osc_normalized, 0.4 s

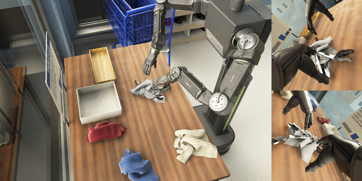R 451 -127 902, 0 0 -100, 76 64 0, 78, tips 13 -6 104, 18 85 105, 3 85 105, -10 85 102, -23 84 88. L 427 22 881, 0 0 -100, -77 64 0, 81, tips 13 11 103, 18 -89 104, 3 -89 105, -11 -90 102, -24 -88 86. Base. Camera 789 919 1906, -14 -66 -74, -97 24 -3

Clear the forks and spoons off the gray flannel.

[0.002, -0.003, -0.001, 0.000, 0.000, 0.000, -0.94, 0.000, 0.000, 0.000, 0.000, 0.000, 0.000, 0.000, 0.000, 0.000, 0.000, 0.000, 0.000, 0.000, 0.000, 0.000, 0.295, -0.379, -0.058, 0.000, 0.000, 0.000, -1.00, 0.000, 0.000, 0.000, 0.000, 0.000, 0.000, 0.000, 0.000, 0.000, 0.000, 0.000, 0.000, 0.000, 0.000, 0.000, 0.000, 0.000, 0.000]
